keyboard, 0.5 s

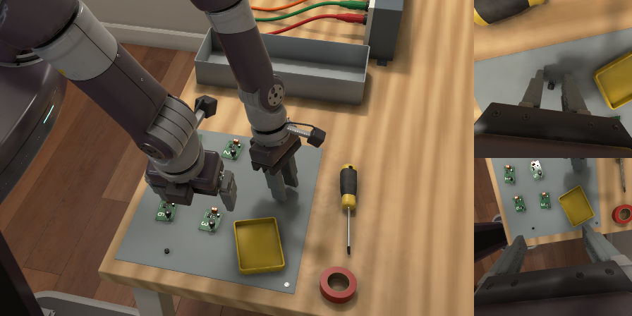R -77 693 586, 10 94 32, 97 -2 -23, 94. L 71 866 750, 20 97 -15, -58 0 -81, 32. Camera 890, -2 72 69, 100 2 0

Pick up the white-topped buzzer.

L> a1 f11
